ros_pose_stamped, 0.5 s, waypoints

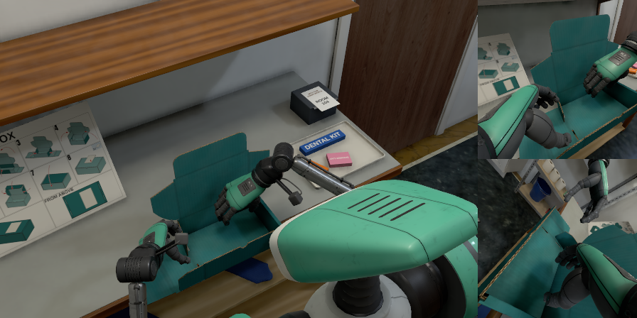R 527 -50 74, 25 -1 -97, 1 100 -1, 63, tips 15 8 124, 21 86 125, 4 86 125, -12 86 121, -28 88 109. L 478 137 125, 4 -53 -84, -98 15 -14, 68, tips 15 -8 125, 21 -90 126, 4 -91 125, -13 -91 121, -28 -93 108. Base. Camera -205 362 1110, 62 -35 -70, -50 -87 -1
right_pose: {position: {x: 0.5275, y: -0.0500, z: 0.0741}, orientation: {x: 0.006, y: 0.992, z: -0.005, w: 0.127}}
right_gripper: {position: 0.0630}
right_thumb: {thumb_x: 0.0148, thumb_y: 0.0079, thumb_z: 0.1242}
right_index: {index_x: 0.0207, index_y: 0.0856, index_z: 0.1254}
right_middle: {middle_x: 0.0043, middle_y: 0.0863, middle_z: 0.1251}
right_ring: {ring_x: -0.0121, ring_y: 0.0858, ring_z: 0.1214}
right_little: {little_x: -0.0278, little_y: 0.0883, little_z: 0.1094}
left_pose: {position: {x: 0.4785, y: 0.1370, z: 0.1248}, orientation: {x: 0.613, y: -0.739, z: 0.227, w: 0.163}}
left_gripper: {position: 0.0676}
left_thumb: {thumb_x: 0.0152, thumb_y: -0.0080, thumb_z: 0.1248}
left_index: {index_x: 0.0209, index_y: -0.0899, index_z: 0.1257}
left_middle: {middle_x: 0.0044, middle_y: -0.0912, middle_z: 0.1253}
left_ring: {ring_x: -0.0126, ring_y: -0.0912, ring_z: 0.1214}
left_little: {little_x: -0.0280, little_y: -0.0933, little_z: 0.1078}
base: {forward: 0.0000, left: 0.0000, turn_left: 0.000}

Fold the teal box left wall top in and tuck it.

right_pose: {position: {x: 0.5269, y: -0.0495, z: 0.0043}, orientation: {x: 0.006, y: 0.992, z: -0.003, w: 0.128}}
right_gripper: {position: 0.0633}
right_thumb: {thumb_x: 0.0149, thumb_y: 0.0080, thumb_z: 0.1242}
right_index: {index_x: 0.0206, index_y: 0.0859, index_z: 0.1246}
right_middle: {middle_x: 0.0040, middle_y: 0.0863, middle_z: 0.1252}
right_ring: {ring_x: -0.0120, ring_y: 0.0860, ring_z: 0.1214}
right_little: {little_x: -0.0279, little_y: 0.0882, little_z: 0.1095}
left_pose: {position: {x: 0.4674, y: 0.1723, z: 0.0712}, orientation: {x: 0.700, y: -0.538, z: 0.374, w: 0.284}}
left_gripper: {position: 0.0720}
left_thumb: {thumb_x: 0.0152, thumb_y: -0.0033, thumb_z: 0.1249}
left_index: {index_x: 0.0209, index_y: -0.0906, index_z: 0.1257}
left_middle: {middle_x: 0.0044, middle_y: -0.0904, middle_z: 0.1253}
left_ring: {ring_x: -0.0126, ring_y: -0.0910, ring_z: 0.1214}
left_little: {little_x: -0.0280, little_y: -0.0932, little_z: 0.1079}
